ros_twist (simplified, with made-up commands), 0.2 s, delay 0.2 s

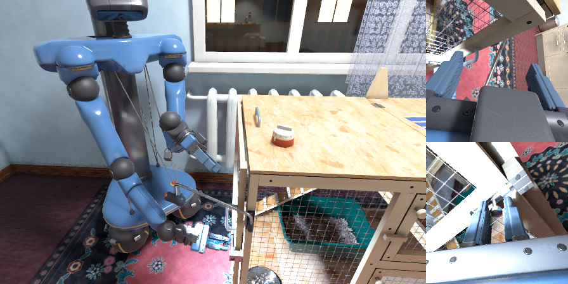R 715 -10 455, 68 69 -25, 53 -70 -48, 22. L 657 -15 783, 87 16 -47, 45 -65 62, 94. Camera 1132 -420 1222, -67 57 -48, 65 76 0

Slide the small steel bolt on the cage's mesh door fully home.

right_twist: {linear: {x: -0.013, y: 0.012, z: 0.000}, angular: {x: 0.00, y: 0.00, z: 0.01}}
right_gripper: {position: 0.034}
left_twist: {linear: {x: -0.006, y: 0.009, z: -0.001}, angular: {x: 0.00, y: 0.00, z: 0.01}}
left_gripper: {position: 0.094}
